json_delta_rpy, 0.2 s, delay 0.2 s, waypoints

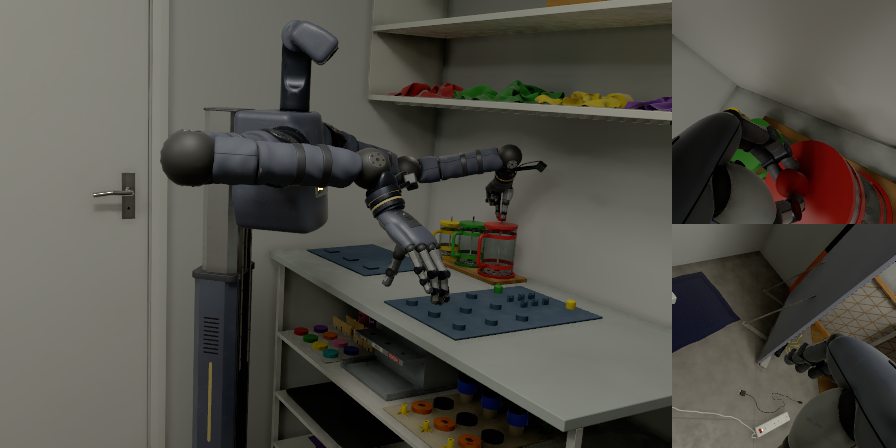R 399 -441 240, 0 0 -100, 87 -50 0, 96, tips 15 -12 123, 21 106 124, 4 106 125, -13 107 122, -28 104 102. L 567 640 208, 1 0 -100, 17 -99 0, 19, tips 15 -30 124, 24 -64 125, 6 -63 125, -10 -40 61, -21 -39 56. Base. Camera 496 -1617 565, -20 96 -19, 98 21 5

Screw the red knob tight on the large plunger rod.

{"right": {"position": {"x": 0.4, "y": 0.7, "z": 0.2}, "rotation": {"roll": -0.1, "pitch": 0.0, "yaw": 0.0}}, "left": {"position": {"x": 0.3, "y": 0.6, "z": -2.6}, "rotation": {"roll": -0.2, "pitch": 0.4, "yaw": -25.4}, "grip": 0.05, "thumb": {"thumb_x": 1.0, "thumb_y": -12.1, "thumb_z": -3.7}, "index": {"index_x": -1.0, "index_y": 6.0, "index_z": -2.0}, "middle": {"middle_x": -0.1, "middle_y": 6.9, "middle_z": -2.7}, "ring": {"ring_x": 0.0, "ring_y": 0.0, "ring_z": -2.9}, "little": {"little_x": 0.1, "little_y": 0.0, "little_z": -2.5}}, "base": {"forward": 0.0, "left": 0.0, "turn_left": 0.1}}
